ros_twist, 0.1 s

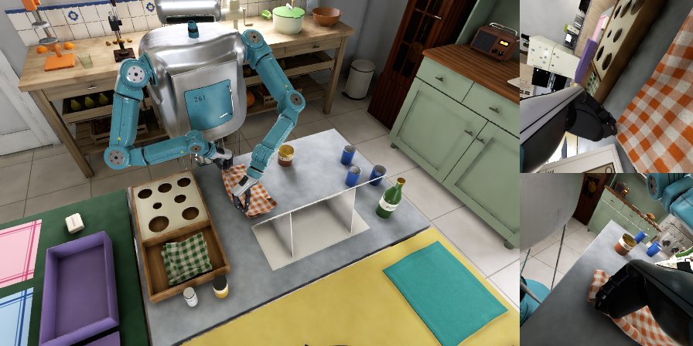R 262 -28 49, -12 2 -99, 28 96 -2, 0, tips 15 35 124, 23 48 125, 4 48 126. L 508 -66 51, 37 -6 -93, 5 100 -4, 0, tips 15 -39 125, 22 -51 126, 5 -46 125. Base. Camera 1074 -368 928, -57 38 -73, 53 85 2

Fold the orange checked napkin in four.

right_twist: {linear: {x: -0.018, y: -0.081, z: -0.078}, angular: {x: 0.00, y: -0.07, z: -0.01}}
right_gripper: {position: 0.000}
right_thumb: {thumb_x: 0.000, thumb_y: 0.000, thumb_z: 0.000}
right_index: {index_x: 0.000, index_y: 0.000, index_z: 0.000}
right_middle: {middle_x: 0.000, middle_y: 0.000, middle_z: 0.000}
left_twist: {linear: {x: -0.015, y: -0.086, z: -0.081}, angular: {x: 0.02, y: 0.03, z: 0.00}}
left_gripper: {position: 0.000}
left_thumb: {thumb_x: 0.000, thumb_y: 0.000, thumb_z: 0.000}
left_index: {index_x: 0.000, index_y: 0.000, index_z: 0.000}
left_middle: {middle_x: 0.000, middle_y: 0.000, middle_z: 0.000}
cmd_vel: {linear: {x: 0.000, y: 0.000}, angular: {z: 0.00}}
